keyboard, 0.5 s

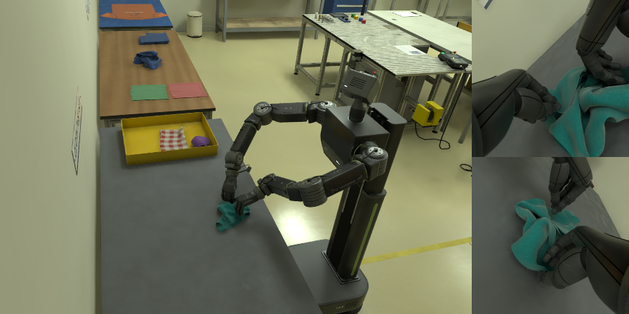R 56 1224 1437, 0 100 -1, -15 -1 -99, 14, tips 13 24 104, 18 50 105, 4 50 105, -11 47 103, -23 53 92. L 88 1198 1334, -29 95 -11, 89 31 32, 0, tips 11 -43 102, 19 -40 105, 3 -40 105, -11 -38 102, -23 -40 92. Base. Camera 1236, 4 56 83, 100 -6 0

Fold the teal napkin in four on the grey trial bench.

R> d1 x14 thumb 0 6 0 index 0 -7 0 middle 0 -6 0 ring 0 -6 -1 little 0 -9 0
